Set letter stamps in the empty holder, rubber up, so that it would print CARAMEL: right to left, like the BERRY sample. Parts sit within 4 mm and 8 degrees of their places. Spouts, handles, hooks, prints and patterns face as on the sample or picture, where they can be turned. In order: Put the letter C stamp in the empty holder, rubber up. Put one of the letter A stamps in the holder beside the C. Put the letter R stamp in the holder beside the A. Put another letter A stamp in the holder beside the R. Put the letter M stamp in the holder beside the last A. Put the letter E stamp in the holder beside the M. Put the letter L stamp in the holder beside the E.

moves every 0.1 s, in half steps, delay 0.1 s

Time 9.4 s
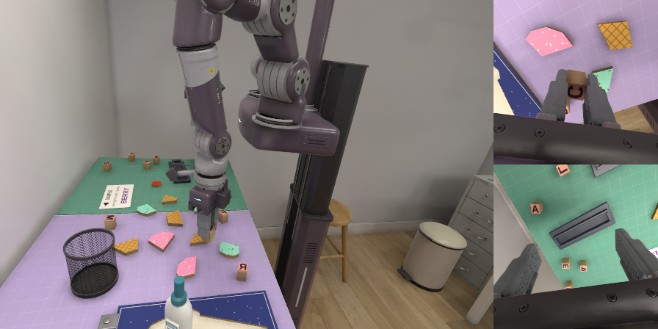C523 R457566501500600500506500400094e485444507 L488601378500600501537499593023e484474373

hold
hold
hold
L495502498
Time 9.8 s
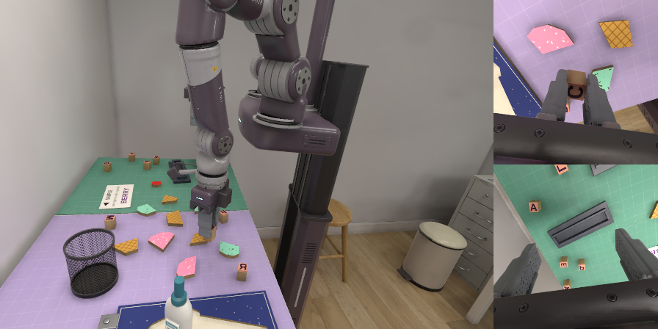C523 R458566501499600500506500400094e483444505 L489600379500600500537500593023e483474372

hold
hold
hold
hold
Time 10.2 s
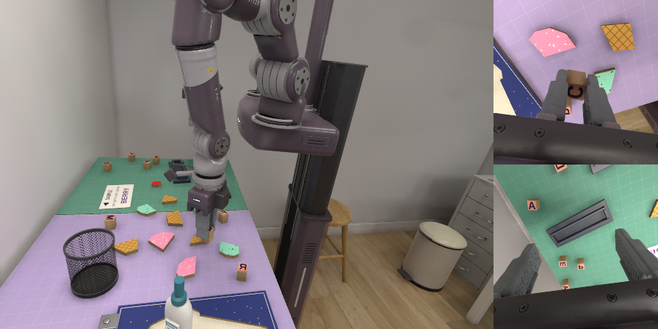C523 R456566500500600500506500400094e483444505 L488601378500600500537500593023e482474372

hold
R509504509500490500460 L497498512500512500500
R516510518500474500460 L492498523500526500500
R530520536500454500460 L485498544500544500500
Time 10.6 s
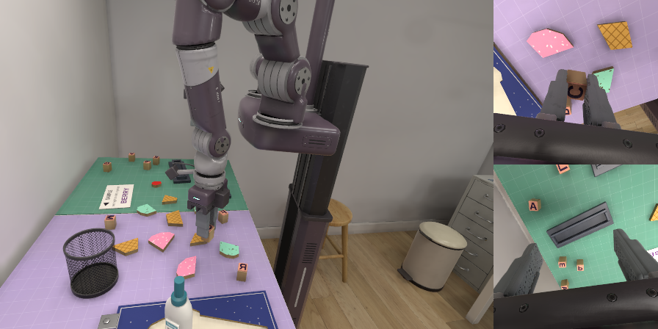C523 R458567502500600500511500401074e483444505 L487600379500600500542500591023e482474373

R547530552500436500500 L479496565500562500500
R565540569498424499500 L472496586502574501500
R576548580498418499500 L466496601502578501500
R580552585499414502500 L462496608501580503500
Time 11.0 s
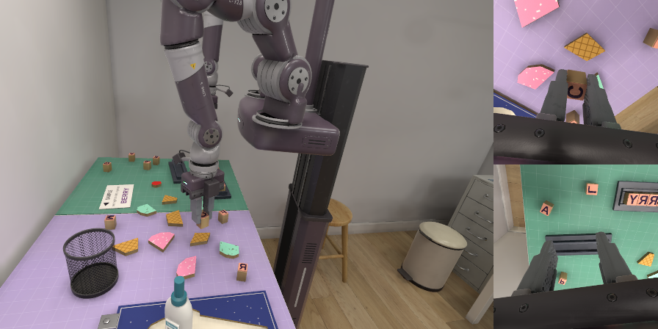C523 R469574513500600500556500417050e480447511 L482600394501600500578499562023e472474386

R580550580500414500500 L461496610502582501500
R571542571502422501500 L465496607504582502500
R560534556502430501500 L463498606504584502500
R541524536502448501500 L461498605502582501500
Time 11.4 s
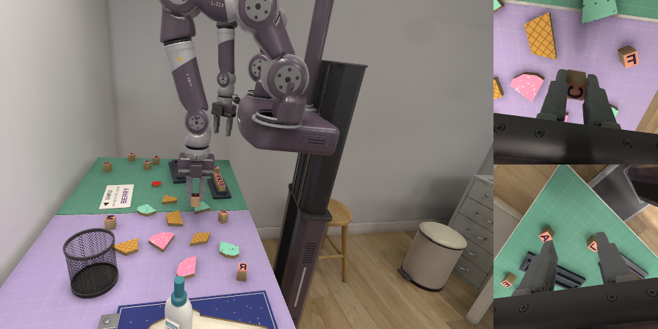C523 R484585530500600499593500463050e485457528 L474600417500600499600500507023e464474414

R521514522503468499500 L458498604503580499500
R508506510 L458500604503582499500
R504500502500496500500 L459500605503582499500
Re569504450 L459500605503582499500
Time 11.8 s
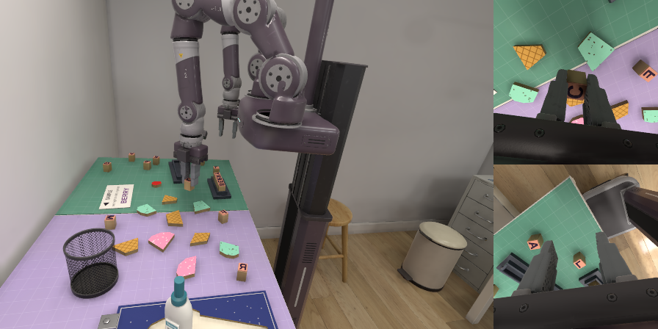C523 R488588534500600500599500483050e487461536 L465600440500600499586499449023e466473438

R503498499e568504447 L460500603502582501500
Re568504447 L458500604502584501500
Re568504447 L459500605502582501500
Re568504447 L460500607503580499500
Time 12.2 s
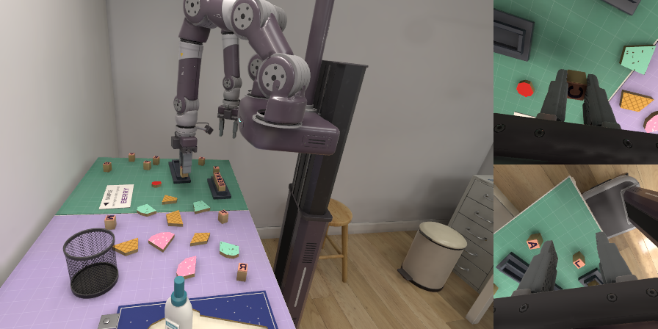C523 R489588534500600499599500483050e487461536 L456600463501600499542499409023e469475453

Re568504447 L460502609503582499500
Re568504447 L459502606502584501500
Re568504447 L459502606504582502500
Re568504447 L459502605503580499500
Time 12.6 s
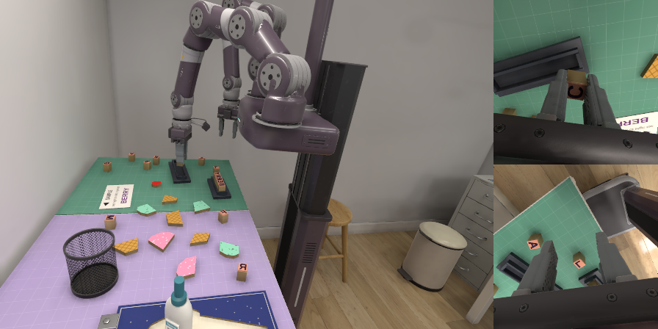C523 R488588534500600499599500483050e487461536 L448600486500600499482499402023e472480464

Re568504447 L459502605503582499500
Re568504447 L459504606502582501500
Re567504449 L460506603502580501500
Re567504449 L466506590502574501500
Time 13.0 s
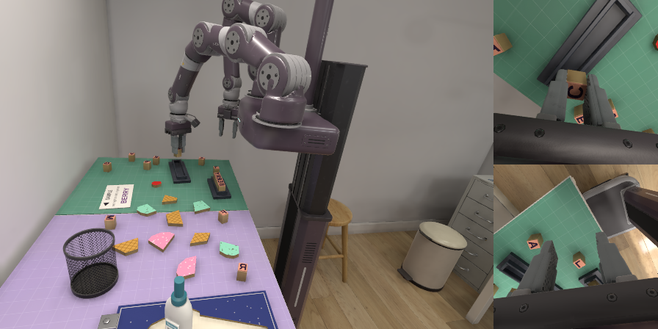C523 R488588534500600499599500483050e487461536 L439601508501600499430500429023e472492473

Re567504449 L472504573504562502500
Re567504449 L480502550504542502500
Re567504449 L487500529502524501500
Re567504449 L494500513502512501500
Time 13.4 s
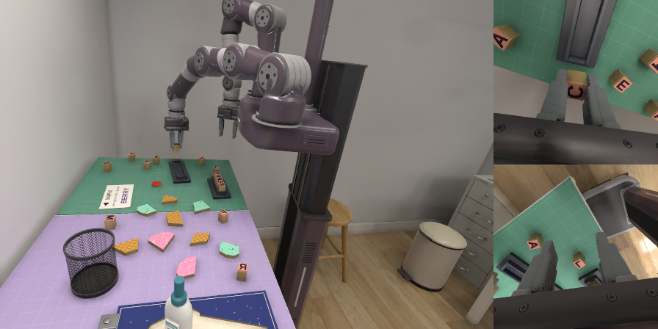C523 R488588534500600499599500483050e487461536 L434602523501600499408500461023e473509478

Re567504449
Re567504449
Re567504449
Re567504449
Re567504449
Re567504449 L502496496
Re567504449 L501496494
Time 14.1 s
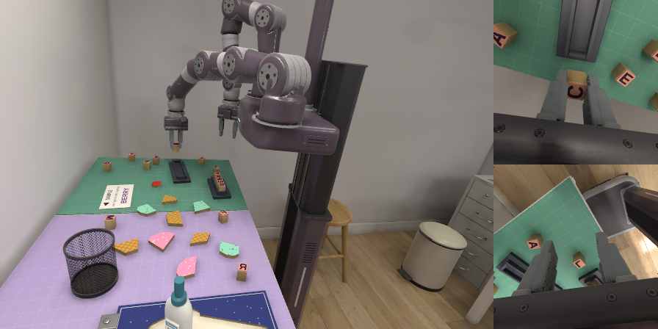C523 R488588534500600499599500483050e487461536 L433603524500600500407500464023e473512478

Re567504449
Re567504449
Re567504449 L503498497
Re567504449
hold
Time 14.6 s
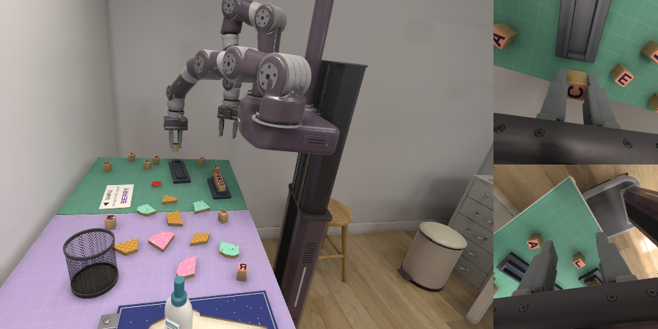C523 R488588534500600499599500483050e487461536 L433602523500600500407500464023e473511478

hold
L506500487
L513504477
L517508468
L518512464500502500500
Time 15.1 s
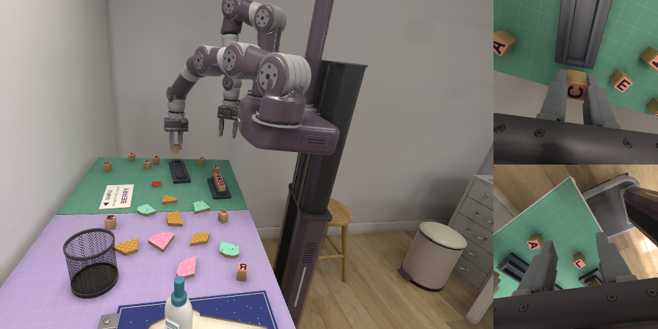C523 R488588534500600499599500483050e487461536 L435603520500600500407500464023e473508477

L517520468
L513530477
L508530488
L502524495
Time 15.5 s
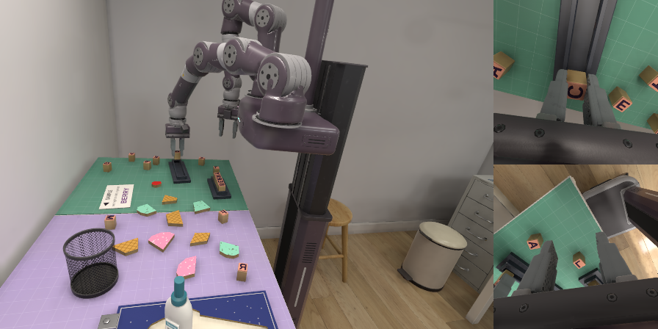C523 R488588534500600499599500483050e487461536 L437609515500600500406500465023e472505476

L501516498
L501512498
L502510501
L501508503
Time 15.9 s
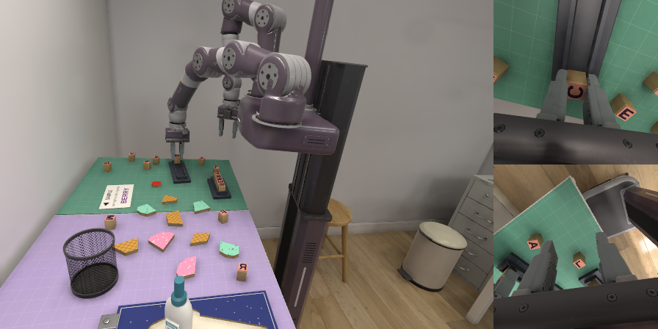C523 R488588534500600499599500483050e487461536 L437613515500600500406500465023e472509476

L500506504
L501506503
hold
hold
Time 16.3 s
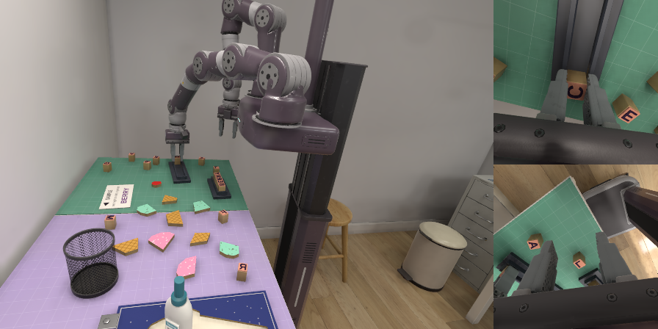C523 R488588534500600499599500483050e487461536 L437614516500600500406500465023e472512476

L501502498500500500526
hold
hold
hold
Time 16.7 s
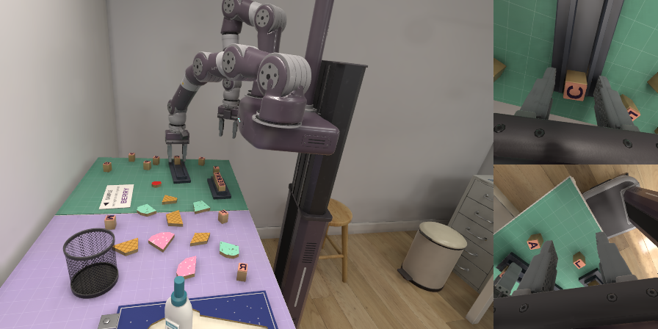C523 R488588534500600499599500483050e487461536 L437615516500600500406500465049e472513476

L503494497
L503486497
L503474497
L503464493
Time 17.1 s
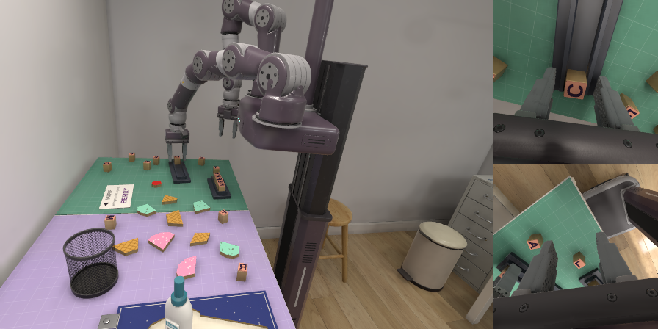C523 R488588534500600499599500483050e487461536 L437613515500600500406500465049e472512476

R501500498 L507462484
R493506497 L515468461500498500500
R484514493 L526478433500494500500
R466528489 L533484412500492500500
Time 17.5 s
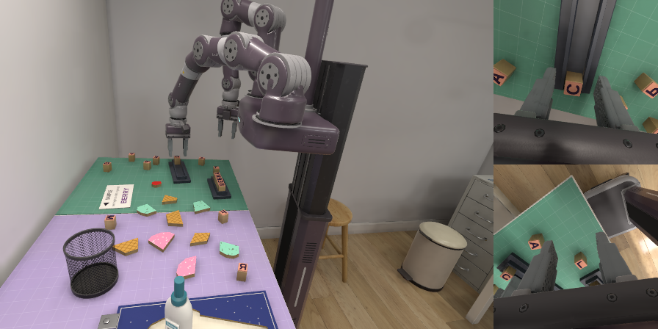C523 R487589534500600499599500483050e486462536 L439607510500600500407500464049e472501475

R447544487 L540488397500490500500
R432558485502500501500 L540494393498488499500
R423564485 L543496390498484499500
R426560484 L543496390498482499500
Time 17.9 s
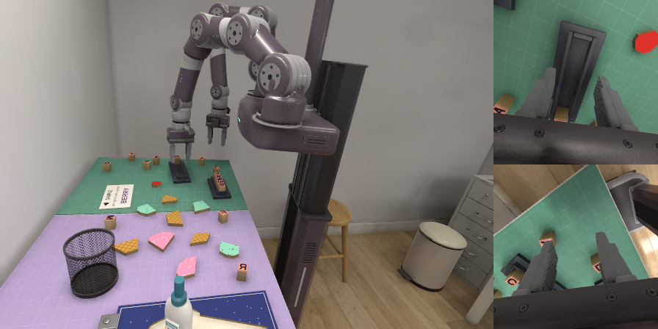C523 R475600532500600500599500483050e475471533 L447605489499600500410500457049e471487468

R436552486 L543496390498480499500
R457536489 L542498392500476500500
R475522493 L545498391500474500500
R488508497 L544496393499472497500
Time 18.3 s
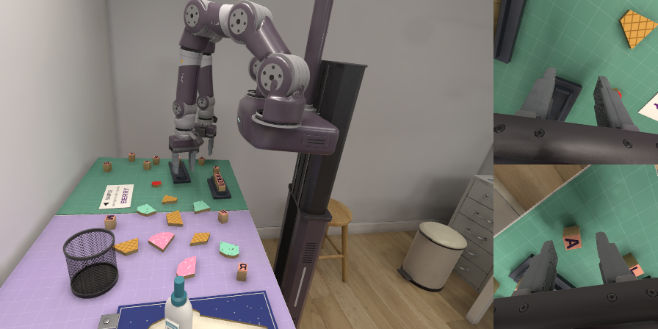C523 R462610529500600500599500483050e465482529 L455605466499600501418500443049e469480458

L545496395499470497500
R503498499500500500500 L544498393500466500500
L543498394500464500500
L544498393498462499500
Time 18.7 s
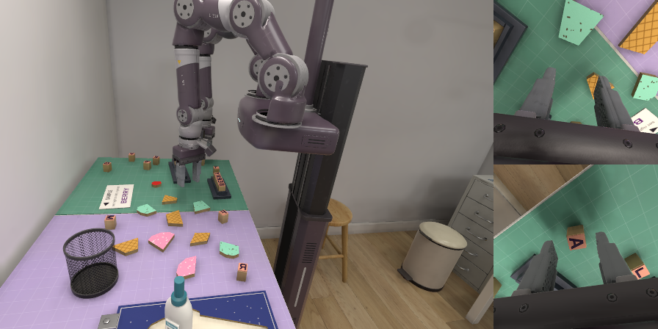C523 R462610529500600500599500483050e464483528 L464604443500600501433500426049e466477445

R501498498 L546500393498462499500
L548500394498464499500
L547500396498466499500
L550500395497470501500
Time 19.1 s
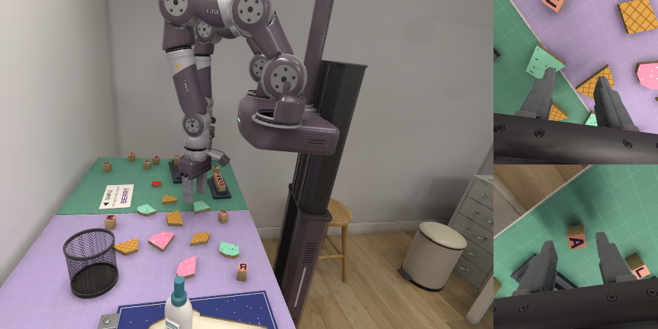C523 R461610529500600500599500483050e464484528 L474604421500600501455501411049e462478424

L551500396497472501500
L551502398498474499500
L554502399498476499500
L559504404497480501500
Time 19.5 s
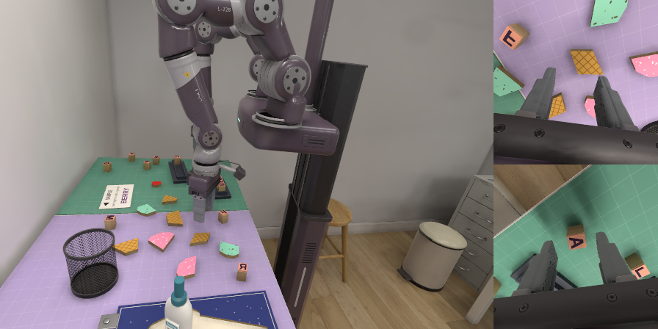C523 R461610529500600500599500483050e464484528 L484604399500600501474501404049e467480395

L563506408497482501500
L571510411498484499500
L573514417498488499500
L566522427496490498500
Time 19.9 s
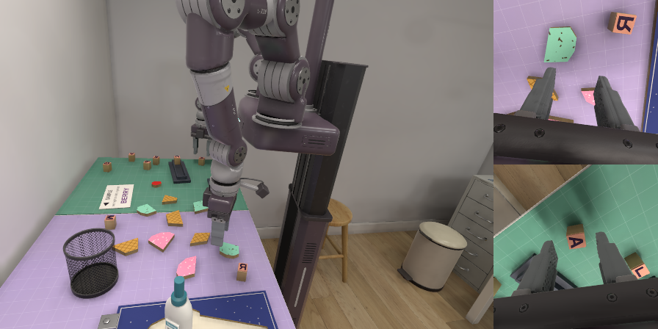C523 R461610529500600500599500483050e464484528 L498606380499600501486501401049e486481368

L554528439496492498500
L536528459499494497500
L518522480
L506512492
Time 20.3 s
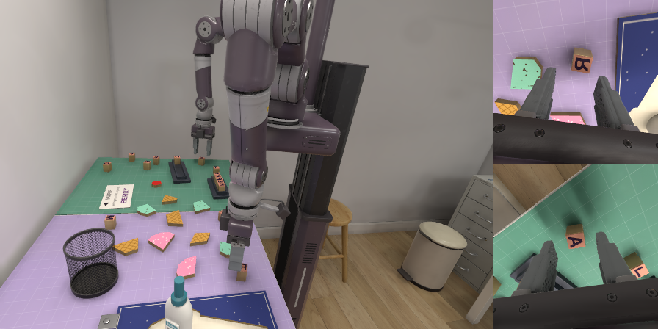C523 R462610529500600500599500483050e464484528 L508611369500600501491501400049e504485355

hold
hold
hold
hold
hold
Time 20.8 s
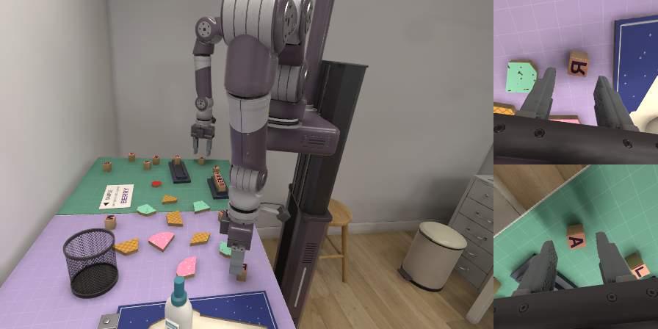C523 R461610529500600500599500483050e464484528 L509612368500600500491500400049e504487355

R503498503 L501500503
hold
hold
hold
R502508501
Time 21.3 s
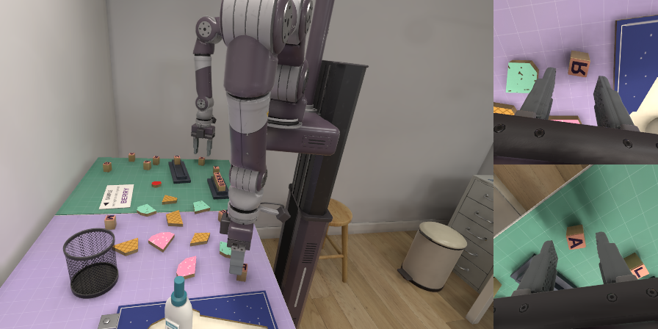C523 R462610529500600500599500483050e464483529 L509613368500600500491500400049e504487355

R502518501
R501526503
R501528503
R501524503
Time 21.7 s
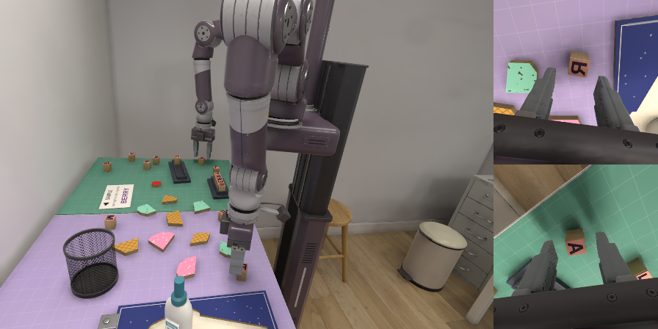C523 R462615529500600500599500483050e463487529 L509613368500600500491500400049e504487355

R501520503
R502512501
hold
hold
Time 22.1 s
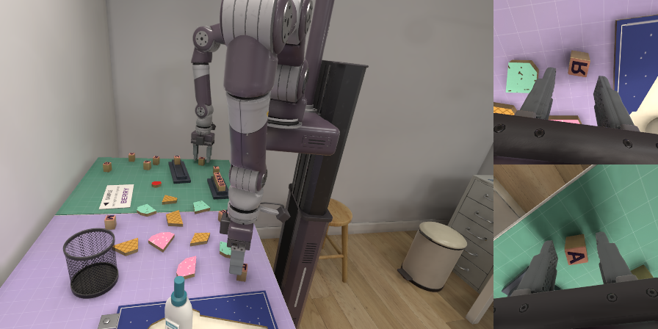C523 R462618529500600500599500483050e462491530 L508613368500600500491500400049e504487355

R502498501500500500460
R502498501500500500460
R502498501500500500460
R502500501500500500476
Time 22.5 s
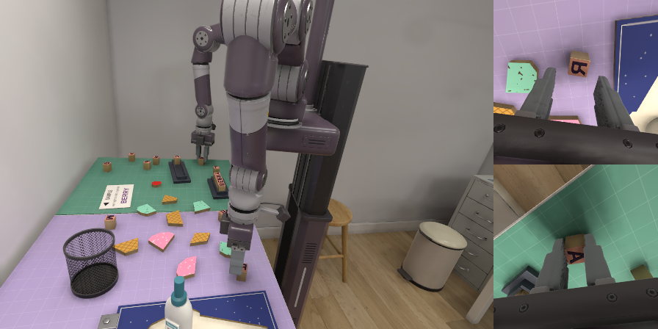C523 R462618529500600500599500483023e462491529 L508613368500600500491500400049e504487355

hold
hold
hold
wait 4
R501490503
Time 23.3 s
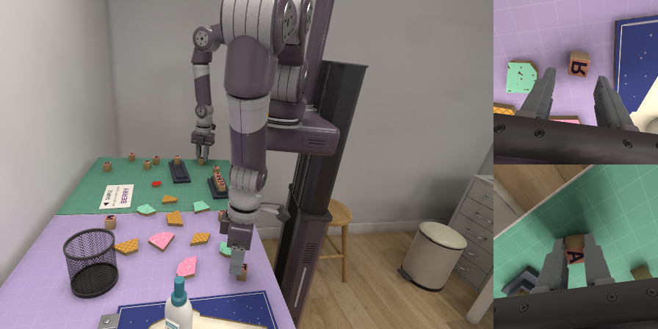C523 R462618529500600500599500483023e462491529 L508613368500600500491500400049e504487355

R501478503
R500468500500504500500
R500462500500510500500
R498462499500524500500
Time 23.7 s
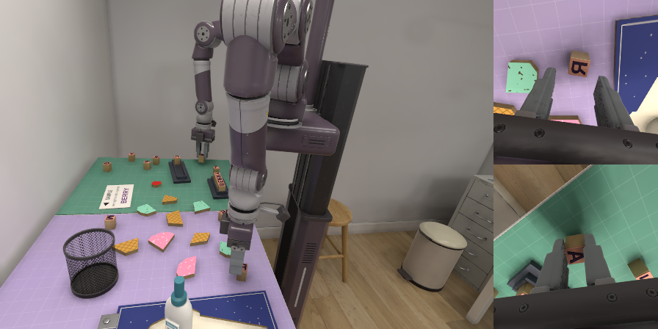C523 R462613529500600500598500481023e463487529 L508613368500600500491500400049e504487355

R496464498500540500500
R495466498500558500500
R490468498500572500500
R487472494498578499500
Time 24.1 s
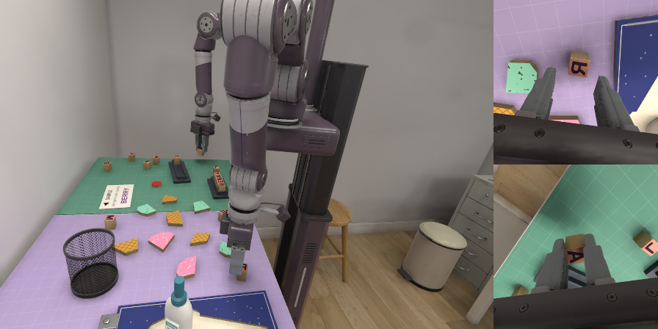C523 R460606529500600500586501449023e465480527 L509613368500600500491500400049e504487355

R482474492500580500500
R476476489500582500500
R472482489500582500500
R470488489500580500500
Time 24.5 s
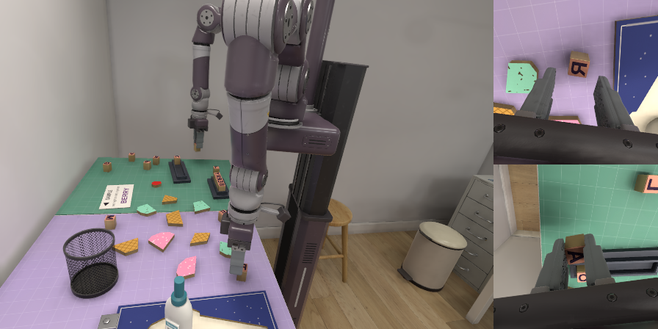C523 R456600526500600500541500409023e465474525 L509613368500600500491500400049e504487355

R471492487500580500500
R471494487500580500500
R471496487500580500500
R469496486499580502500
